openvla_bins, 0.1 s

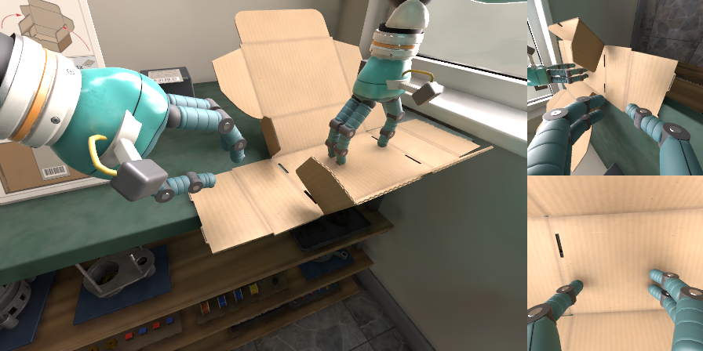R 176 -53 417, -1 78 62, -90 26 -35, 92, tips 0 -54 146, 12 55 147, -12 55 146. L -55 -14 272, 53 21 82, -62 76 20, 30, tips 0 24 146, 12 -22 147, -12 -23 147. Base. Head -27 38. Camera 1034, 0 -79 -62

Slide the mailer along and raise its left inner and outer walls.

118 130 125 127 129 129 178 128 128 128 128 128 128 128 128 128 107 132 123 127 129 129 60 128 128 128 128 128 128 128 128 128 128 128 128 128 128
